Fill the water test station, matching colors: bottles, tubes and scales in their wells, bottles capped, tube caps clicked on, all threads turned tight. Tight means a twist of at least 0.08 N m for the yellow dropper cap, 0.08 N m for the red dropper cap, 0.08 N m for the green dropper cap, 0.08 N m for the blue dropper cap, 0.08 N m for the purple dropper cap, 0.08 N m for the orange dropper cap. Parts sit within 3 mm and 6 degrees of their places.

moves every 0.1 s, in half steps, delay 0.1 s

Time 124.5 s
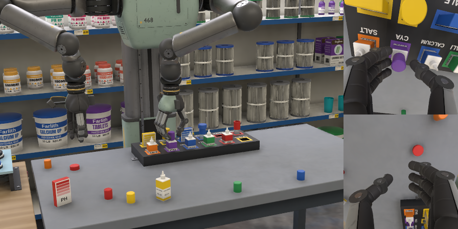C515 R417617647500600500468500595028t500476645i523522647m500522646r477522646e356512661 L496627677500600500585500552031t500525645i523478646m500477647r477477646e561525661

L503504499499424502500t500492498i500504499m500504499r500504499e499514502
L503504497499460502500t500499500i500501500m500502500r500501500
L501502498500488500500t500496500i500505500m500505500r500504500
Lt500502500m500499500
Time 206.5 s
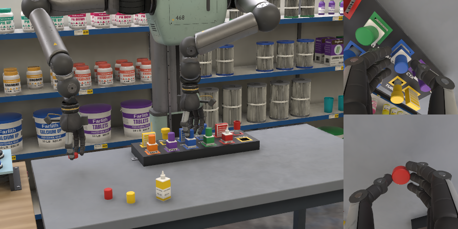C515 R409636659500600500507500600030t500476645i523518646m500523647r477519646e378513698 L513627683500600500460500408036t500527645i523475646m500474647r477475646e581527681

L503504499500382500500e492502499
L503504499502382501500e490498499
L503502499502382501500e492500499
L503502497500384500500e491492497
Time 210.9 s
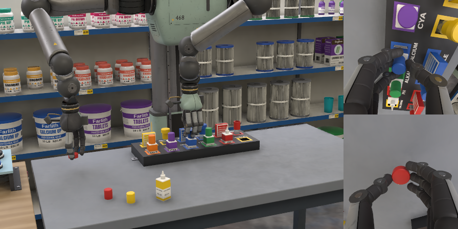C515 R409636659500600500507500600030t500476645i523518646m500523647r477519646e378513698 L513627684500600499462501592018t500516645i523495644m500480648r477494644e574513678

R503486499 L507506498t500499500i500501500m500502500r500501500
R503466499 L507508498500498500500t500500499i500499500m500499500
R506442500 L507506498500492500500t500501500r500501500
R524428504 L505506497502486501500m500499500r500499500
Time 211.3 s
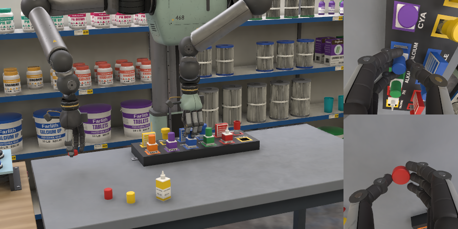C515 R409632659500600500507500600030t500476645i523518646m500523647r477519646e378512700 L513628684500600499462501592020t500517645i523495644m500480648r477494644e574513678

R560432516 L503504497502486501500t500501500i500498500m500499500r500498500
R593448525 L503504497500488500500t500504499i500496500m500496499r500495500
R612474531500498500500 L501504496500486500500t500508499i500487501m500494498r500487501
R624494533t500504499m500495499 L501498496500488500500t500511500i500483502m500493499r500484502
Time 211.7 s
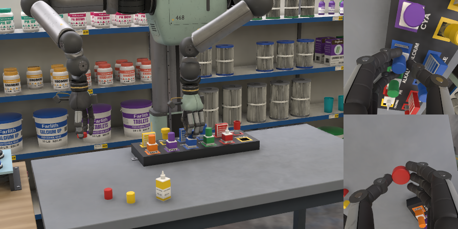C515 R424617663500600499507501600030t500476645i523518646m500523647r477519646e378511700 L513628684500600500452500588025t500519645i523492644m500477648r477492644e575515678

R628502535502498501500 L501486498t500508500m500496499r500486502
R628504533503498499500 L506472500500498500500t500504500i500491501m500500499r500491501
R628502526501498498500e562518398 L521456505500496500500t500501500m500502500r500495501
R631502525500498500500e586520383 L546450513500484500500i500497501m500502500
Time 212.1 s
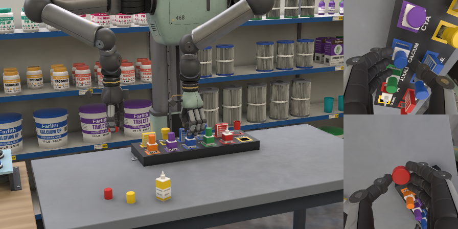C515 R451616671500600500506500600030t500476645i523518646m500524647r477519646e390516676 L514623684500600500448500585037t500528645i523477646m500473646r477477646e578511678

R631502523500498500500e610526385 L580466527500460500500
R629502531503498499500e627526399 L606486536502440501500
R621502541503498499500 L617496541501430503500
R616502552500498500500 L617502541500428500500
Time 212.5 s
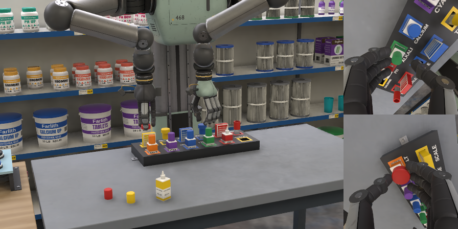C515 R475616676500600500504500600030t500476645i523518646m500524647r477519646e412520656 L529616690500600500426500568036t500528645i523475647m500474647r477475647e593508681

R609504558500496500500e673510436 L611504541500428500500
R603504558e680490453 L607504538502430501500
R604502560503498499500e692470474 L612504538503428499500
R606502561e702448496 L614504538503428499500
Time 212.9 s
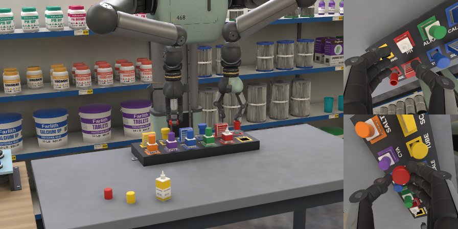C515 R500616688500600499502501600030t500476645i523518646m500524647r477519646e448522642 L554616699499600499402500519036t500528645i523474647m500474647r477475647e619508692

R609502558500498500500e696458519 L615504541500426500500
R613502559500496500500e677470538 L617504541500424500500
R614502562e661474554 L618502544501424498500
R609502558502498501500 L616502545501426498500
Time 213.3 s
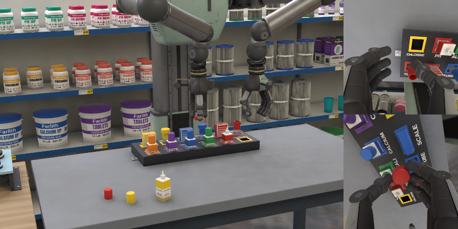C515 R527616704500600499499501600030t500476645i523518646m500524647r477519646e496512648 L583616710500600500410499456036t500528645i523474647m500474647r477475647e648507722

R609504558 L611504548500426500500
R604504556501498498500 L603504545500430500500
R590508547501496498500 L590502541503448499500
R570514536 L571502534503468499500e508522646
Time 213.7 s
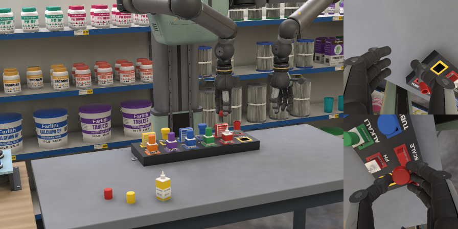C515 R549616715500600500499500600030t500476645i523518646m500524647r477519646e512514658 L604616720499600499442499418036t500528645i523474647m500474647r477475647e658507751

R546520520 L550502521501484498500e499522616
R521524507e525526527 L533504513501494498500e495514585
R504516499 L514502503e494510555
R499506496 L503502497
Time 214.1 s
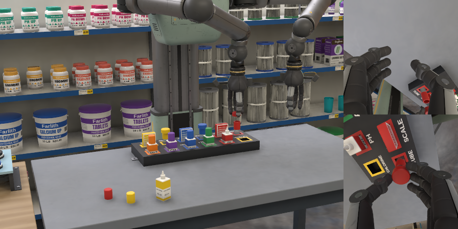C515 R560620722500600500497500600030t500476645i523518646m500524647r477519646e520520665 L617616726500600500456499410036t500528645i523474647m500474647r477475647e659511772

hold
hold
hold
hold
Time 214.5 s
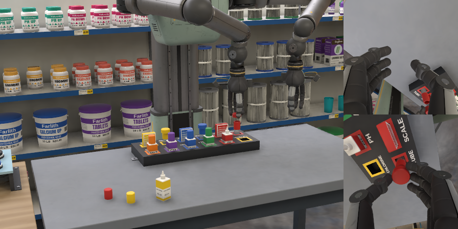C515 R560620721500600500497500600030t500476645i523518646m500524647r477519646e520520665 L617616726500600500456500410036t500528645i523474647m500474647r477475647e659511772

R499504497 L497502497
R494504498 L495502496
hold
hold
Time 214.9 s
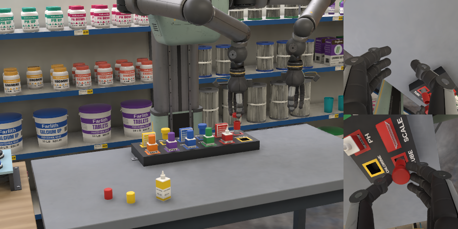C515 R559621722500600500497500600030t500476645i523518646m500524647r477519646e520520665 L616616726500600500456500410036t500528645i523474647m500474647r477475647e659511772

hold
R501508496
R503516497 L499502497
R503518497 L499502497
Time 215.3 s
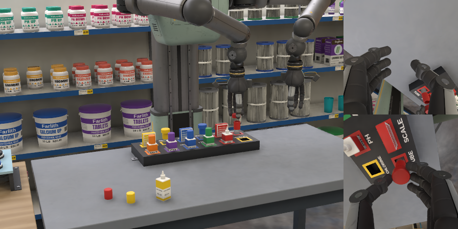C515 R560622721500600500497500600030t500476645i523518646m500524647r477519646e520520665 L616616726500600500456500410036t500528645i523474647m500474647r477475647e659511772

R501518496
R499516496
R499514496
R501512496
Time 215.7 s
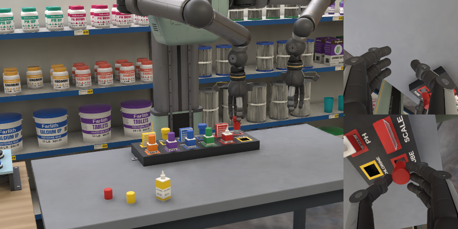C515 R560625721500600500497500600030t500476645i523518646m500524647r477519646e520522666 L616616726500600500456500410036t500528645i523474647m500474647r477475647e659511772

R501512498
R499512497
R499510496
hold
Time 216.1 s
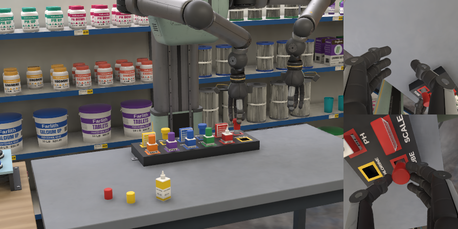C515 R560627721500600500497500600030t500476645i523518646m500524647r477519646e520523666 L616616726500600500456500410036t500528645i523474647m500474647r477475647e659511772

R499504497
hold
hold
R499504497t500503499m500496499
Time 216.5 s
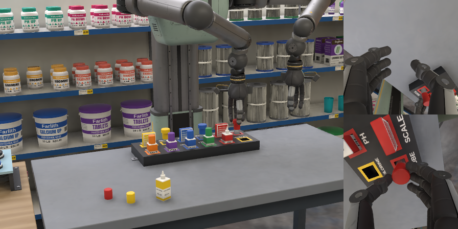C515 R560627721500600500497500600030t500476645i523518646m500524647r477519646e520523666 L616616726500600500456500410036t500528645i523474647m500474647r477475647e659511772

Rt500501500m500499500
Rt500499500m500501500
Ri500501500r500501500
Rt500499500i500502500m500501500r500502500
Rt500498500m500501500
Rt500496500i500504500m500503500r500504500
Rt500494500i500508500m500505500r500508500
R497492497t500496500i500508500m500504500
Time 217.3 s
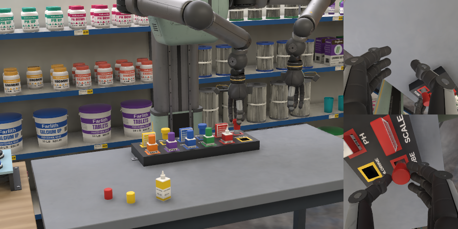C515 R560627721500600500497500600034t500474645i523520646m500526647r477521647e520524666 L616616726500600500456500410036t500528645i523474647m500474647r477475647e659511772

R496480499m500501500
R497478497
R497484497t500503499i500498500m500497499r500498500
R499492497t500506499i500494500m500494499r500494500
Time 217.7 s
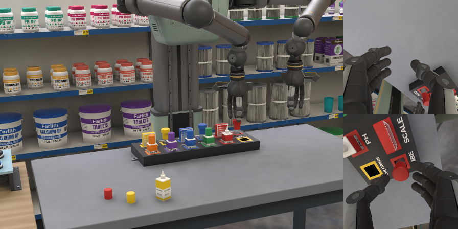C515 R559623721500600500497500600041t500470645i523527646m500529647r477528647e520521665 L616616726500600500456500410036t500528645i523474647m500474647r477475647e659511772

R501498498t500510500i500490500m500491500r500490500
Rt500512500i500489500m500489500r500489500
Rt500511500i500490500m500488500r500489500
Rt500505498i500497499m500497499r500497499
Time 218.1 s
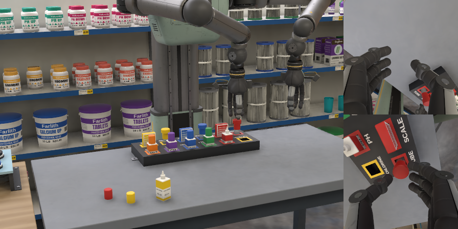C515 R559622721500600500497500600026t500478645i523519647m500521647r477520647e520521665 L616616726500600500456500410036t500528645i523474647m500474647r477475647e659511772

R499504497t500519492i500490496m500490496r500489496
Rt500502500i500498500m500498500r500498500
R499504497t500504499i500498500m500497500r500498500
Rt500513494i500492498m500492498r500492498
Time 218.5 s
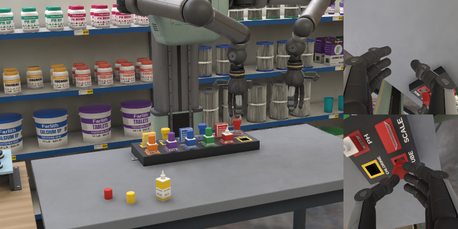C515 R559622721500600500497500600003t500491641i523511644m500512645r477510645e520521665 L616616726500600500456500410036t500528645i523474647m500474647r477475647e659511772

R499506496t500497502i500501501m500500501r500501501
R499508496t500503500i500498500m500498500r500498500
R499512497t500491505i500505502m500503502r500505502
R499516497t500494503i500503501
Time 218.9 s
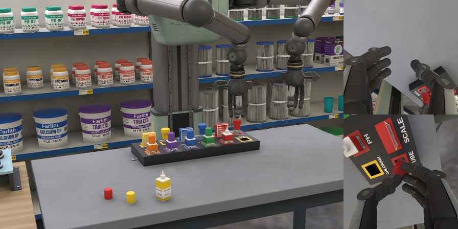C515 R559623721500600500497500600001t500492642i523509645m500510646r477509645e520521665 L616616726500600500456500410036t500528645i523474647m500474647r477475647e659511772

R499520497
R499522496
R499528496t500496501
R499532496t500496502m500503502
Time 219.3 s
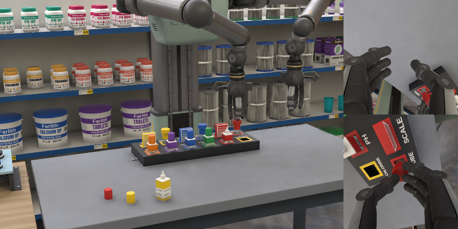C515 R559624722500600500497500600002t500489643i523512646m500509645r477512646e520522666 L616616726500600500456500410036t500528645i523474647m500474647r477475647e659511772

R497536495t500495503m500504502
R498538493t500498502i500499500m500503502r500499500
R498540493t500504500i500496499m500500501r500496499
Rt500510497i500493497m500496500r500493497
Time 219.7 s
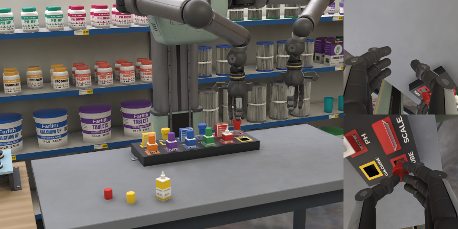C515 R560625722500600499497501600002t500490642i523512646m500510644r477512646e521522666 L616616726500600500456500410036t500528645i523474647m500474647r477475647e659511772

Rt500514494i500491496m500493499r500491496
Rt500514494m500492499
Rt500509497m500496501
R495532496t500507499i500499500m500496502r500499500
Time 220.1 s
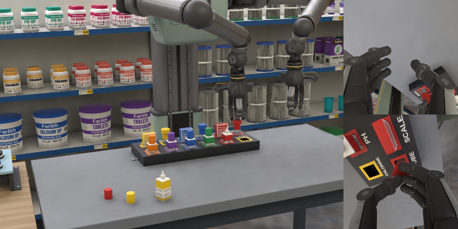C515 R560625721500600499497501600000t500495639i523504643m500508641r477503643e520523666 L616616726500600500456500410036t500528645i523474647m500474647r477475647e659511772

R495522496
R495510496t500506499m500497502r500501501
R497500497t500498501i500506501m500503503r500507502
R497490497t500484504i500518503m500514504r500518503
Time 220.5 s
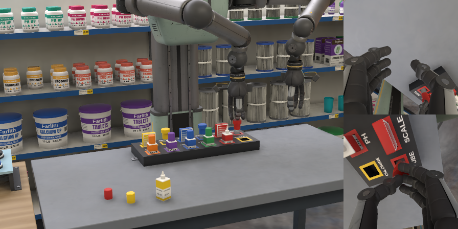C515 R560625721500600500497500600000t500496640i523504643m500508643r477503643e520523666 L616616726500600500456500410036t500528645i523474647m500474647r477475647e659511772

R496486499t500474504i500525503m500521503r500525503
R496488499t500475504i500521502m500519502r500522502
R499496497i500513501
hold
